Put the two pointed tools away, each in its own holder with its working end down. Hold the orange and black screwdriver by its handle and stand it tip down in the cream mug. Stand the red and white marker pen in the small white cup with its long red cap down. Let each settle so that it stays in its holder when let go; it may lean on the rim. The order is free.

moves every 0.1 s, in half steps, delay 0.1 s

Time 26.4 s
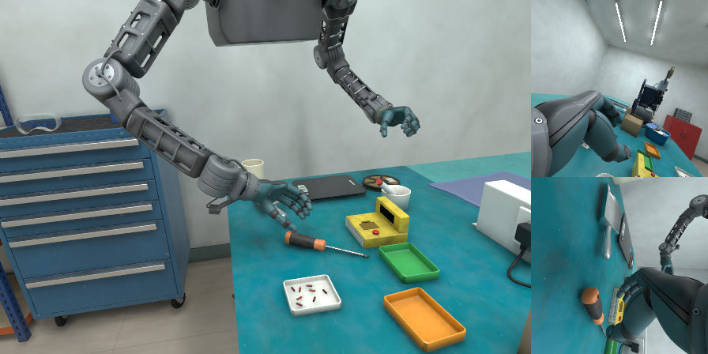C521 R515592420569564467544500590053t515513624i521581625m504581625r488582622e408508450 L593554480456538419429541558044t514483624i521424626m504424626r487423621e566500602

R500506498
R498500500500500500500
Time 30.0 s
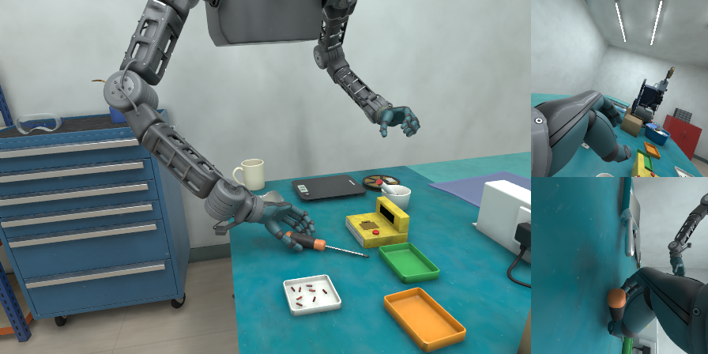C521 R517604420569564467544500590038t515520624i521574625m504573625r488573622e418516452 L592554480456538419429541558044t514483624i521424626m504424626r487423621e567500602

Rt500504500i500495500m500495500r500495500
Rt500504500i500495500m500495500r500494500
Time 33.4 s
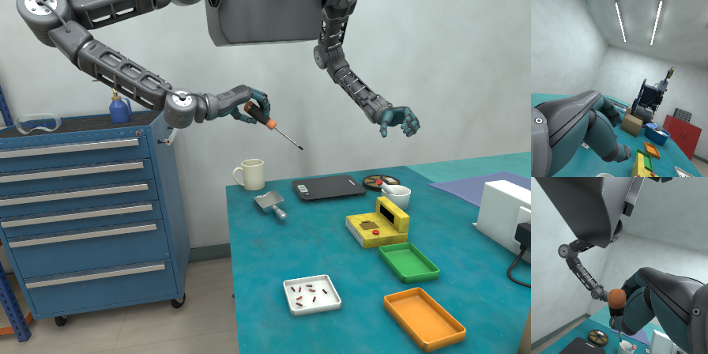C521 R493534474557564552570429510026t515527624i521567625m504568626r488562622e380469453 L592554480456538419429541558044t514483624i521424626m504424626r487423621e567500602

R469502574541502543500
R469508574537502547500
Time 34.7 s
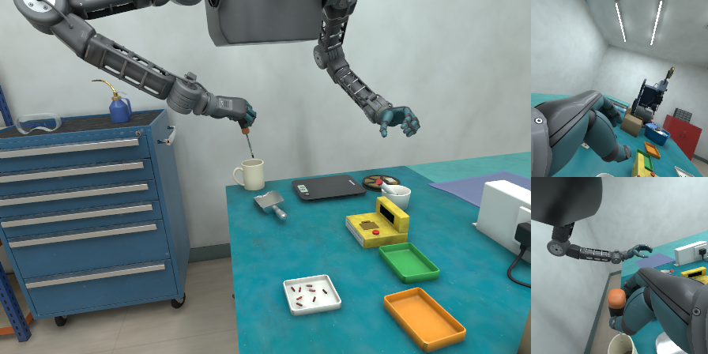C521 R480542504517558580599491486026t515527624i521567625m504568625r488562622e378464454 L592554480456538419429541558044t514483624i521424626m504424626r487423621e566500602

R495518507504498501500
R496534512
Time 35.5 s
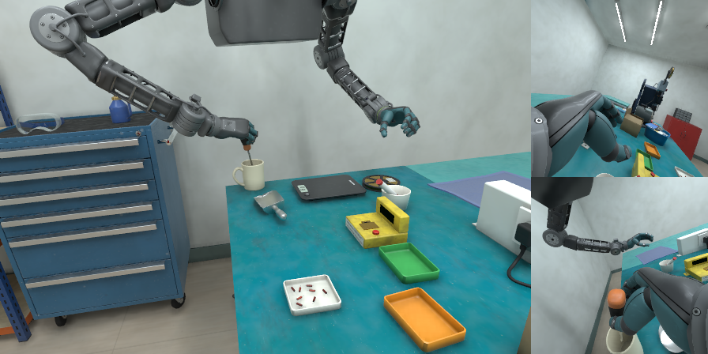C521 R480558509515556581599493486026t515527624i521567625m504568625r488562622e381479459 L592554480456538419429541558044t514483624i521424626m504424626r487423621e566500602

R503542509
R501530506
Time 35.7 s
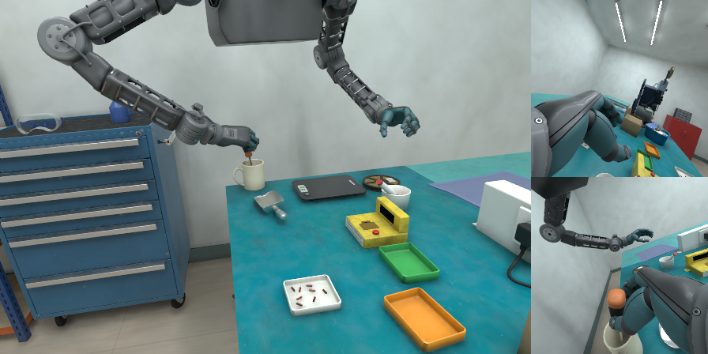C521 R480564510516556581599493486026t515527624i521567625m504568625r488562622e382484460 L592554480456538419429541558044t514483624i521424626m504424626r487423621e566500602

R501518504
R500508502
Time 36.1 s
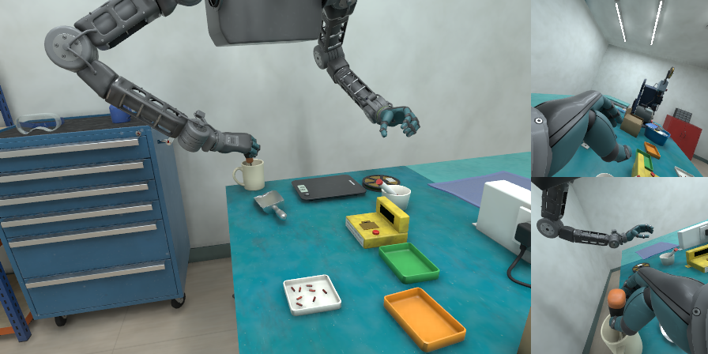C521 R481569511515556581599493486026t515527624i521567625m504568625r488562622e383487462 L592554480456538419429541558044t514483624i521424626m504424626r487423621e566500602

Rt502529489i499481493m501488495
Rt502526491i499482494m501489496
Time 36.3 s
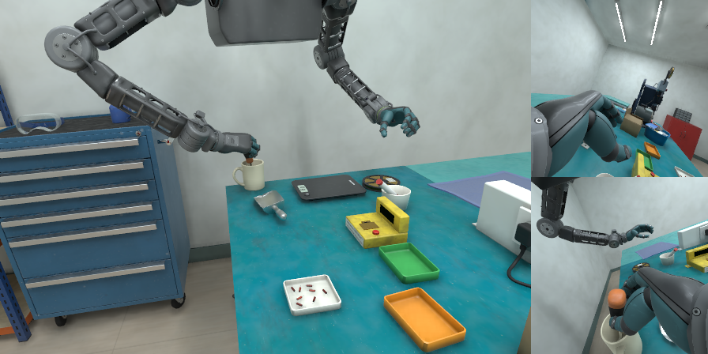C521 R481569511515556581599493486026t515527624i521567625m504568625r488562622e383487462 L592554480456538419429541558044t514483624i521424626m504424626r487423621e566500602

Rt501512497i499492498m500495498
Rt500499500i500501500m500501500
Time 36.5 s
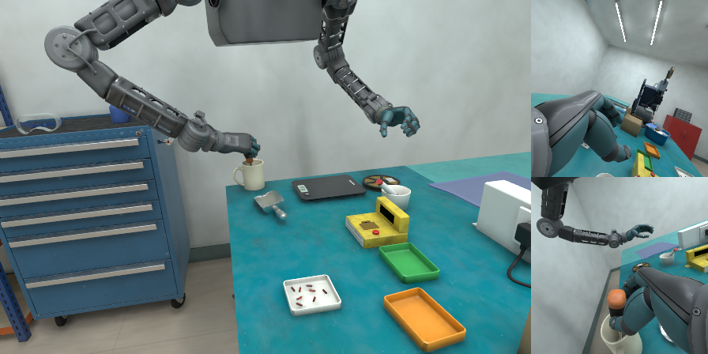C521 R481569511515556581599493486026t515526624i521567625m504568625r488562622e383487462 L592554480456538419429541558044t514483624i521424626m504424626r487423621e566500602

Rt500498500i500503500m500503500r500503500
Rt500497500i500505500m500505500r500505500
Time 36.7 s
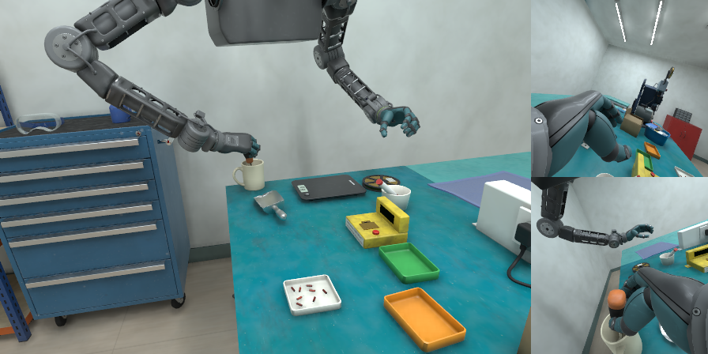C521 R481569511515556581599493486029t515524624i521568625m504569625r488562622e383487462 L592554480456538419429541558044t514483624i521424626m504424626r487423621e567500602

Rt500490500i500510500m500510500r500512500
Rt500491500i500508500
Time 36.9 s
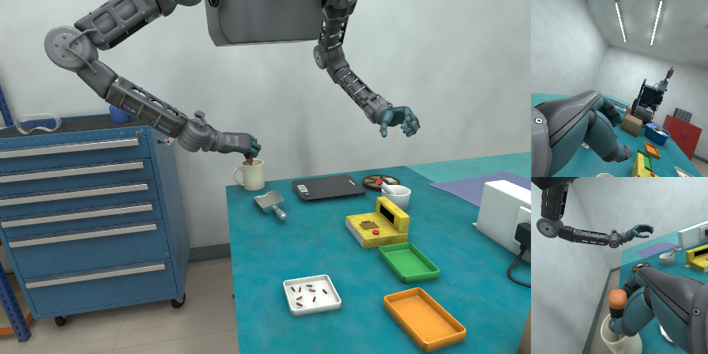C521 R481569511515556581599493486034t515523624i521571625m504572625r488566622e383487462 L592554480456538419429541558044t514483624i521424626m504424626r487423621e567500602

Rt500495500i500504500m500504500r500510500
Ri500501500
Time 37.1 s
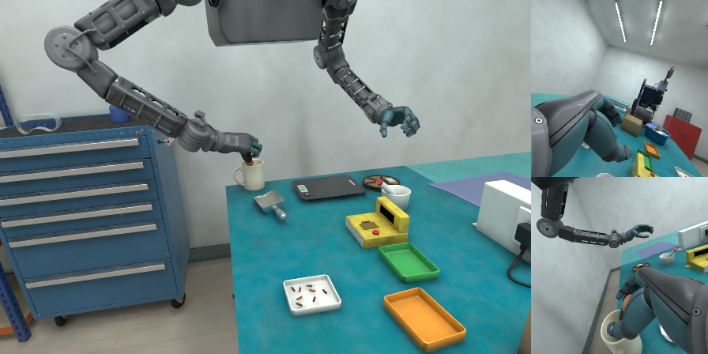C521 R481569511515556581599493486047t515516624i521578625m504578626r488574622e383487462 L592554480456538419429541558044t514483624i521424626m504424626r487423621e567500602

R500498498t500492500i500509500m500508500r500512500
R499492496
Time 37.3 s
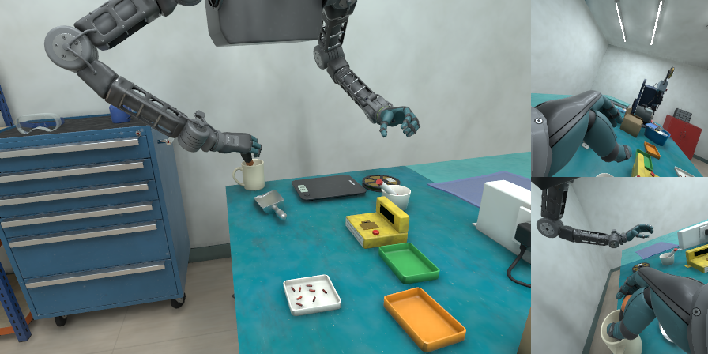C521 R481569511515556581599493486048t515515624i521578625m504579626r488578622e383487462 L592554480456538419429541558044t514483624i521424626m504424626r487423621e567500602

R498480489i500506500
R497468483
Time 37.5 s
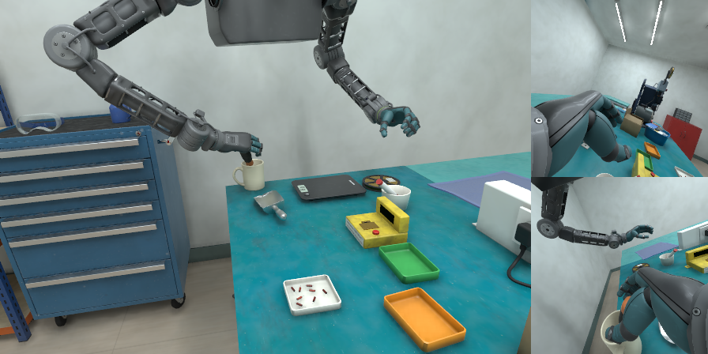C521 R480568510515556581599493486062t515509624i521586626m504585626r488586622e383486462 L592554480456538419429541558044t514483624i521424626m504424626r487423621e567500602

R496454475
R495442471
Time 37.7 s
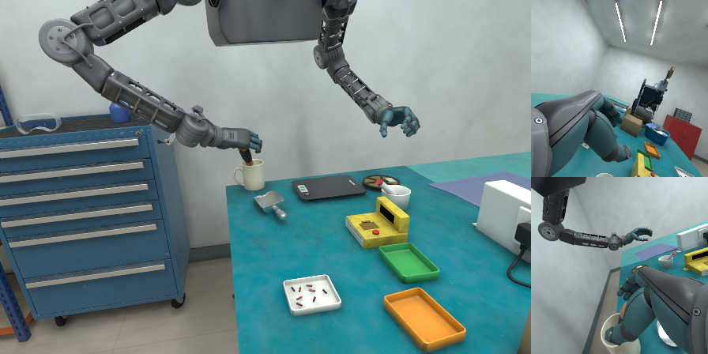C521 R480564508515556581599493486063t515508624i521586626m504586626r488587622e382484460 L592554480456538419429541558044t514483624i521424626m504424626r487423621e567500602

R495428469
R495418469
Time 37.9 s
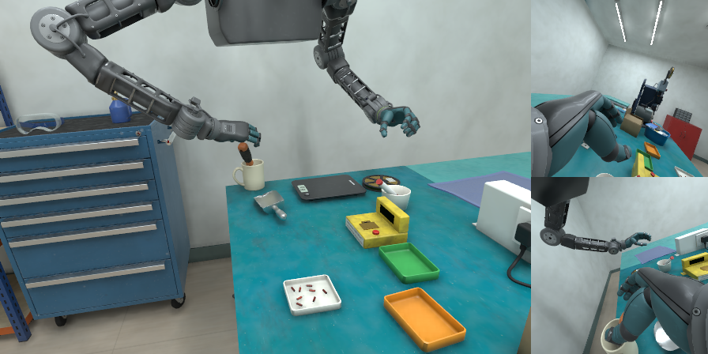C521 R479557505515557581599493486063t515508624i521586626m504586626r488587622e381478458 L592554480456538419429541558044t514483624i521424626m504424626r487423621e567500602

R494418473
R496426475
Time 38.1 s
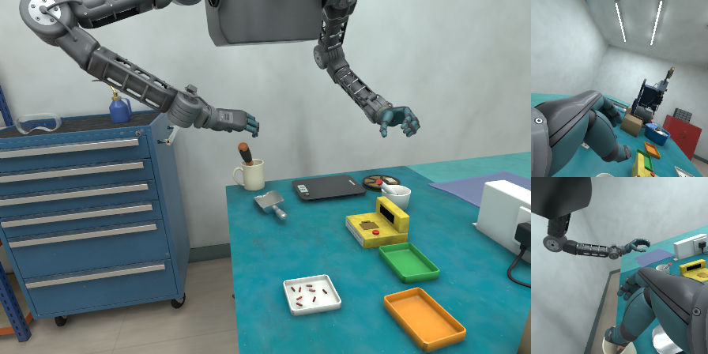C521 R479547501515557581599493486063t515508624i521586626m504586625r488587622e379470455 L592554480456538419429541558044t514483624i521424626m504424626r487423621e567500602

R497440481
R498452486
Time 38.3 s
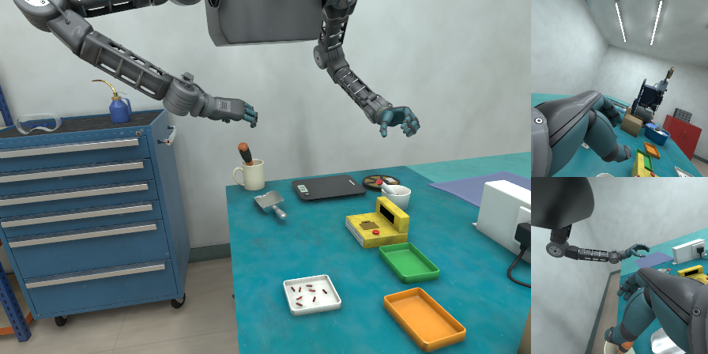C521 R478540499515557581599493486063t515508624i521586626m504586625r488587622e378462453 L592554480456538419429541558044t514483624i521424626m504424626r487423621e567500602

R499470492
hold
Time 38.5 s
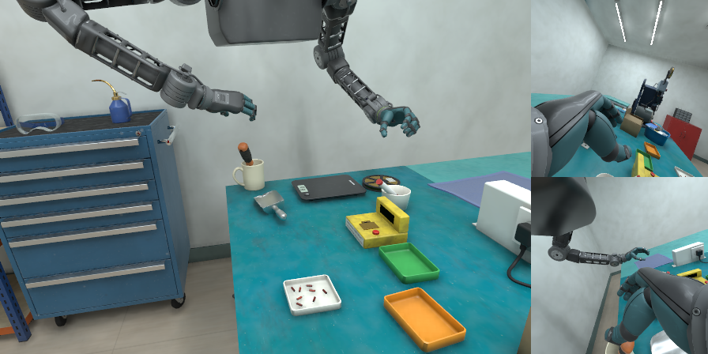C521 R478535497515557581599493486063t515508624i521586626m504586625r488587622e378456452 L592554480456538419429541558044t514483624i521424626m504424626r487423621e567500602

R500498500
hold
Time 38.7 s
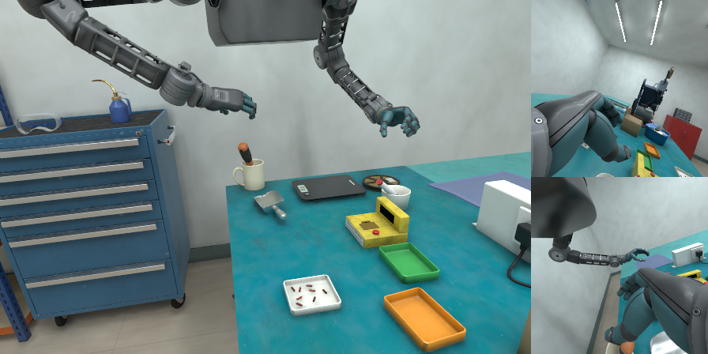C521 R478534497515556581599493486063t515508624i521586626m504586625r488587622e378455452 L592554480456538419429541558044t514483624i521424626m504424626r487423621e567500602

hold
hold
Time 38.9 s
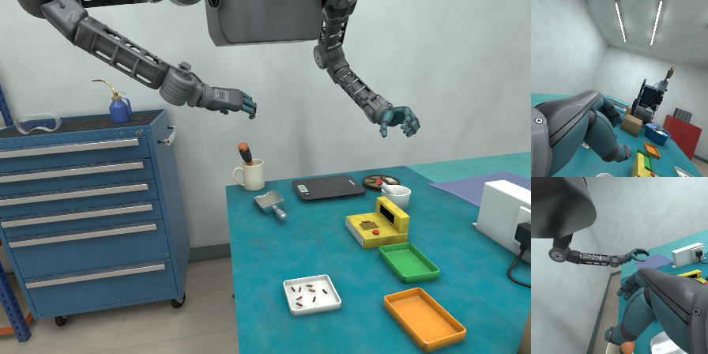C521 R478534497515556581599493486063t515508624i521586626m504586625r488587622e378454452 L592554480456538419429541558044t514483624i521424626m504424626r487423621e567500602

hold
hold
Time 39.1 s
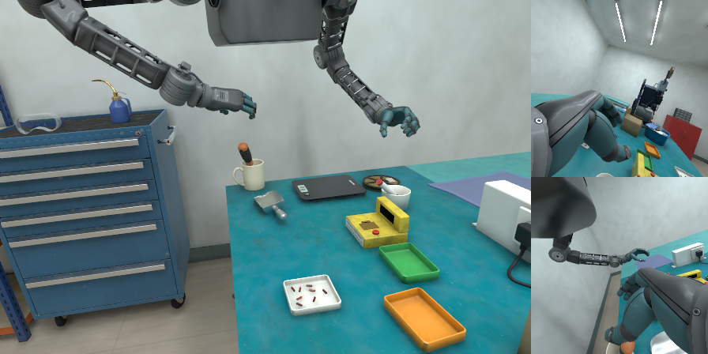C521 R478534497515556581599493486063t515508624i521586626m504586625r488587622e378455452 L592554480456538419429541558044t514483624i521424626m504424626r487423621e567500602

hold
hold
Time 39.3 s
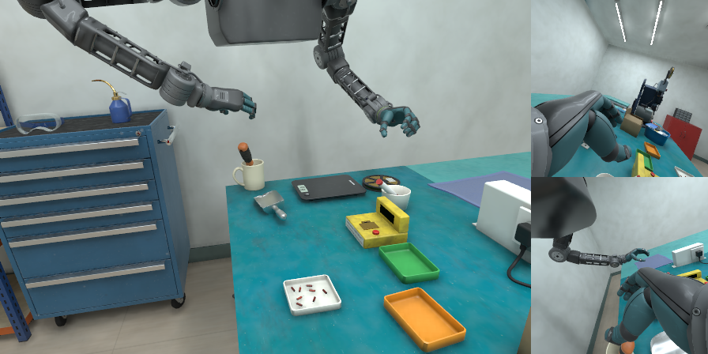C521 R478534497515556581599493486063t515508624i521586626m504586625r488587622e378455452 L592554480456538419429541558044t514483624i521424626m504424626r487423621e566500602

hold
hold
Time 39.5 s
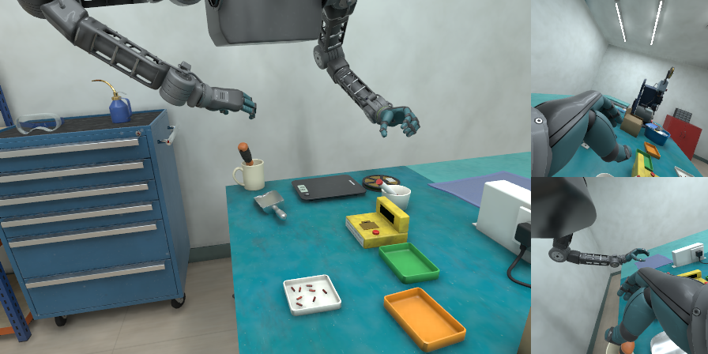C521 R478534497515556581599493486063t515508624i521586626m504586625r488587622e378455452 L592554480456538419429541558044t514483624i521424626m504424626r487423621e566500602

done
